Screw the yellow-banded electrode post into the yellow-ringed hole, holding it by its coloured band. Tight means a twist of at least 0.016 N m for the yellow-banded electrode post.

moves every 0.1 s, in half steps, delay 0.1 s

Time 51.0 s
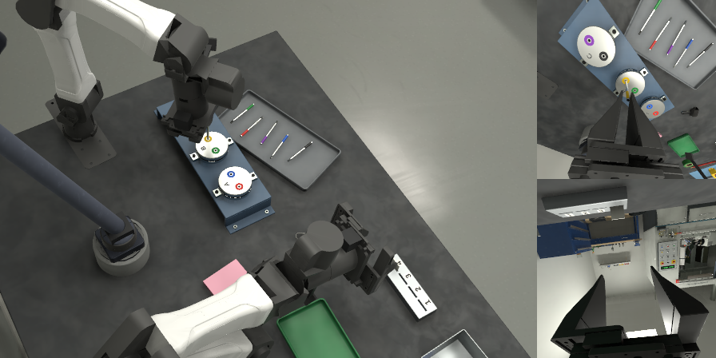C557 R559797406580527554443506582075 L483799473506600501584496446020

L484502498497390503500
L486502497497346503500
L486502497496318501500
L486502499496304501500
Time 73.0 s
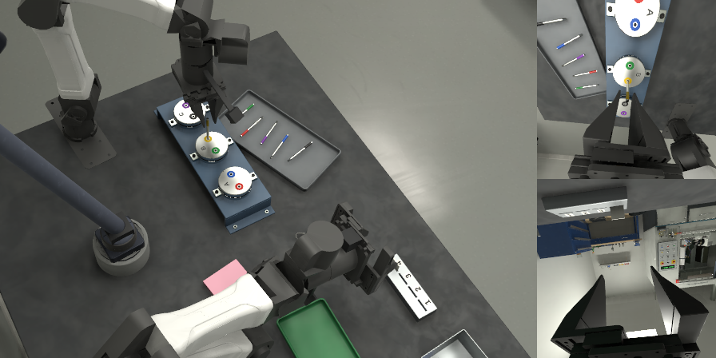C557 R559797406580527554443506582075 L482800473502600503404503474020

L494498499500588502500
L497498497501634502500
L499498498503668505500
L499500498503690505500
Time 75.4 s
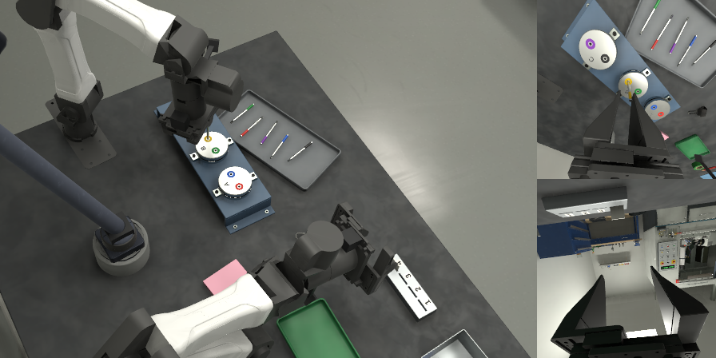C557 R559797406580527554443506582075 L482800474504600503583498445020

L489502495496346501500
L488502497494318501500
L488502497494304499500
L486500497495296497500
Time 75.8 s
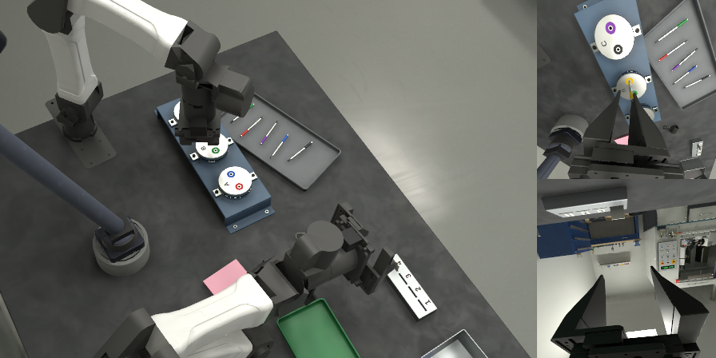C557 R559797406580527554443506582075 L482800473503600503600497493020

L486500497495292497500
L487500495494290499500
L487500493494290499500
L490500491494292499500
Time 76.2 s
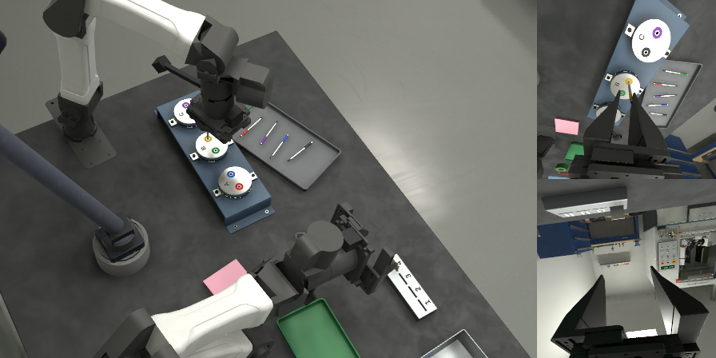C557 R559797406580527554443506582075 L482801474504600503573495568020

L492500490494292499500
L495500486493294496500
L499500485493292496500
L499498485493292496500
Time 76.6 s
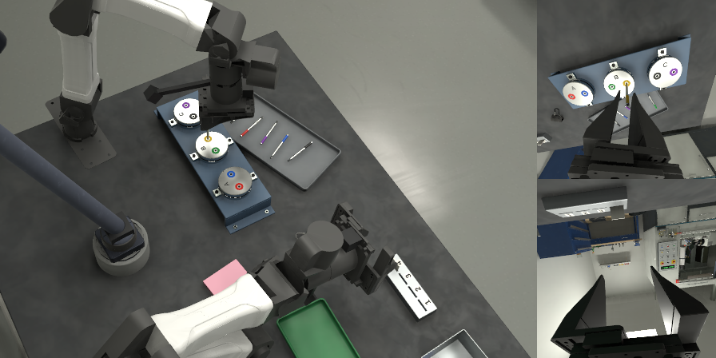C557 R559797406580527554443506582075 L481801475502600504499497600020

L497498487493292496500
L497494487493292494500
L503492488494292492500
L504494491496292493500
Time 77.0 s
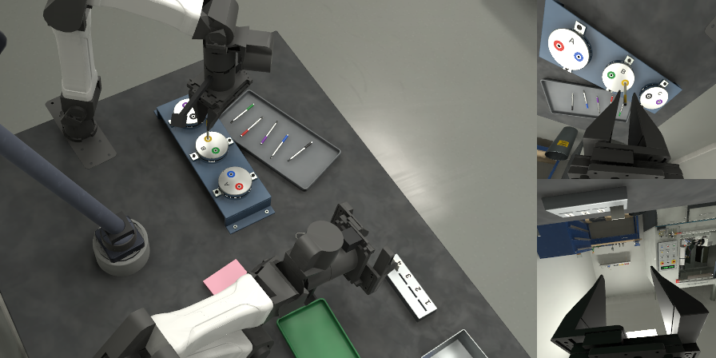C557 R559797406580527554443506582075 L480801474501600503426499567020

L508496494496298493500
L509498498495336495500
hold
hold
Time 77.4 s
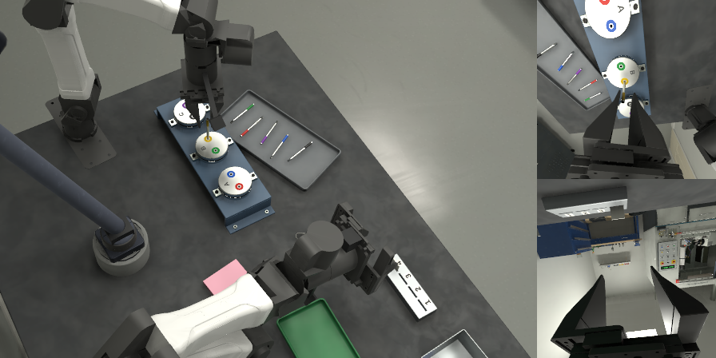C557 R559797406580527554443506582075 L480801473502600503400502497020

hold
L498500500498474500500
hold
hold
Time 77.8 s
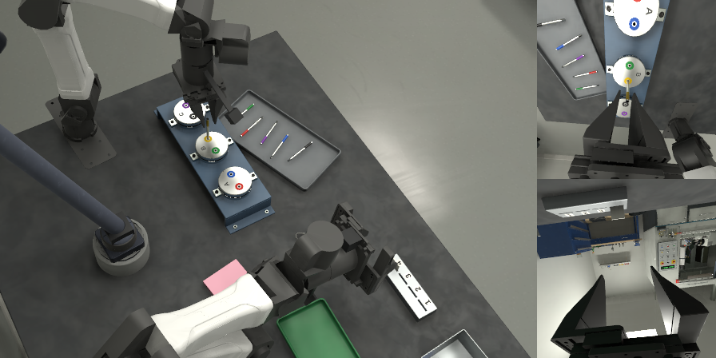C557 R559797406580527554443506582075 L482801473502600503403503474020

L492498498498540501480
L492498498500588502500
L492498498501634504500
L497498497501670504500
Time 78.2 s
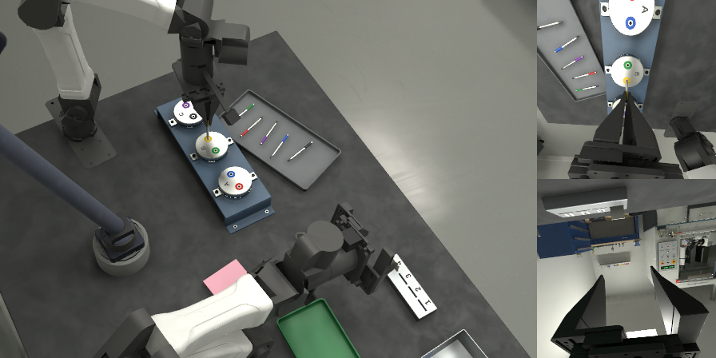C557 R559797406580527554443506582075 L481801474502600503401503484004

L497498497501690506500
L497498497501700506500
L497498495501706506500
L496498493501710506500
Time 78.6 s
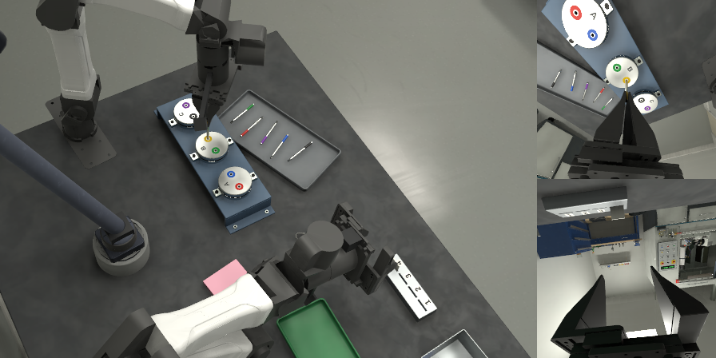C557 R559797406580527554443506582075 L481801474501600504414499551004

L496498491499712506500
L494500490498712510500
L495500488499712512500
L493500488499712514500
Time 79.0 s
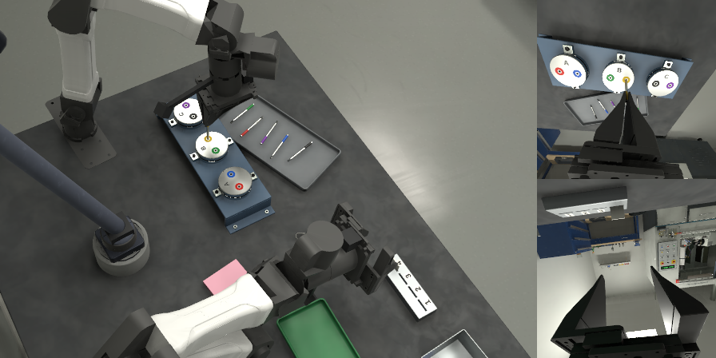C557 R559797406580527554443506582075 L482801475504600505480496598004

L491500487501710515500
L489500487502710517500
L487500487504708517500
L484500488504708517500
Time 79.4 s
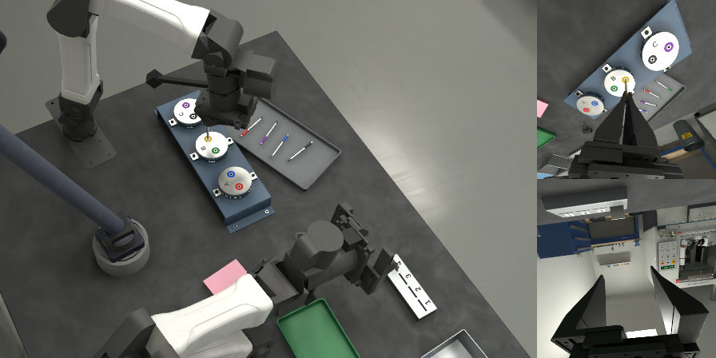C557 R559797406580527554443506582075 L483800475506600505559493580004

L482500489503708515500
L480500491503708515500
L480500491504708515500
L479500493506700516500
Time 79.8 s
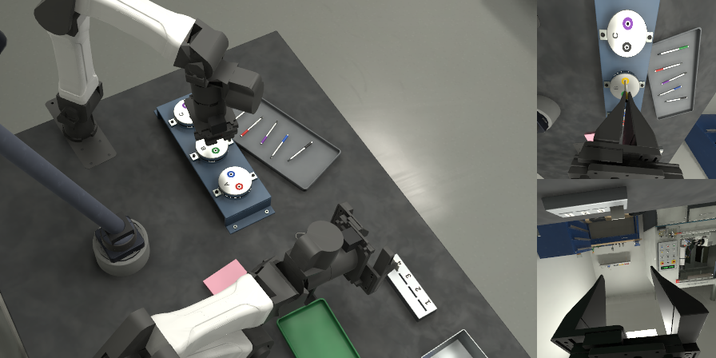C557 R559797406580527554443506582075 L483800474507600503599493510004

L477500494507662514500
L476500496505608514516
L476500496502528511500
L478502499500450508500
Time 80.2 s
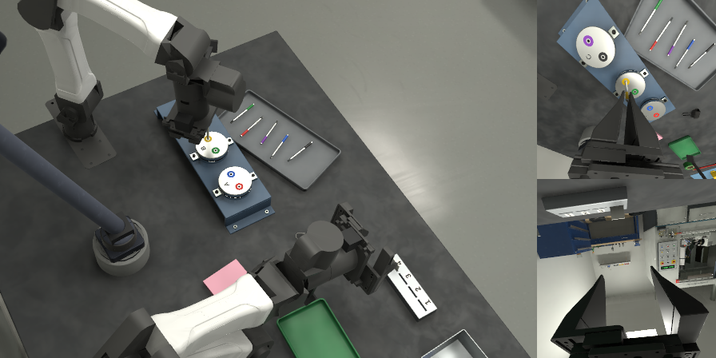C557 R559797406580527554443506582075 L483800473505600502584497446019

L484502498497390503500
L488502497496346501500
L488502497496318501500
L486500497494304499500
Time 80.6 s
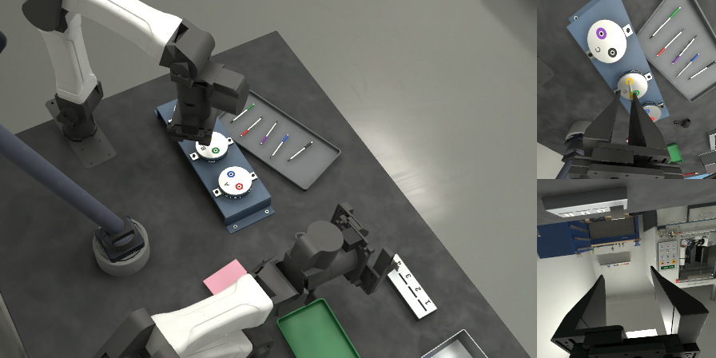C557 R559797406580527554443506582075 L482801473503600503597497475020

L486500497495296497500
L484500498495292497500
L484500496494290499500
L485500494494290499500
